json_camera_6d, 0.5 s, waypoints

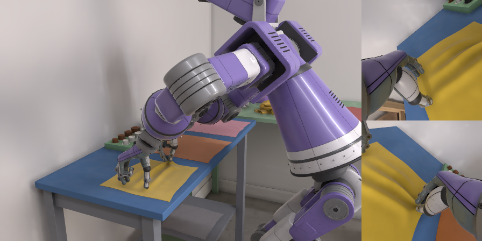R -46 131 1199, 2 96 28, -92 -9 39, 1, tips 14 39 124, 23 53 125, 6 57 125, -10 40 66. L -136 184 1026, 2 96 27, 88 12 -47, 60, tips 15 -9 125, 23 -84 125, 6 -84 126, -10 -40 66. Base. Camera 484, -2 -96 -27
{"right": {"position": [-0.046, 0.131, 1.199], "rotation": [-0.401, 0.262, -0.877, -0.916, -0.092, 0.391], "gripper": 0.001, "thumb": [0.014, 0.039, 0.124], "index": [0.023, 0.053, 0.125], "middle": [0.006, 0.057, 0.125], "ring": [-0.010, 0.040, 0.066]}, "left": {"position": [-0.136, 0.184, 1.026], "rotation": [0.482, -0.249, 0.840, 0.876, 0.115, -0.469], "gripper": 0.060, "thumb": [0.015, -0.009, 0.125], "index": [0.023, -0.084, 0.125], "middle": [0.006, -0.084, 0.126], "ring": [-0.010, -0.040, 0.066]}, "base": [0.000, 0.000, 0.000]}

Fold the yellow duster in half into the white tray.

{"right": {"position": [-0.046, 0.112, 1.193], "rotation": [-0.401, 0.262, -0.878, -0.916, -0.092, 0.391], "gripper": 0.059, "thumb": [0.015, 0.010, 0.124], "index": [0.024, 0.085, 0.125], "middle": [0.006, 0.085, 0.125], "ring": [-0.010, 0.040, 0.066]}, "left": {"position": [-0.137, 0.165, 1.021], "rotation": [0.482, -0.250, 0.840, 0.876, 0.115, -0.468], "gripper": 0.060, "thumb": [0.015, -0.009, 0.124], "index": [0.024, -0.084, 0.125], "middle": [0.006, -0.084, 0.126], "ring": [-0.010, -0.040, 0.066]}, "base": [0.000, 0.000, 0.000]}
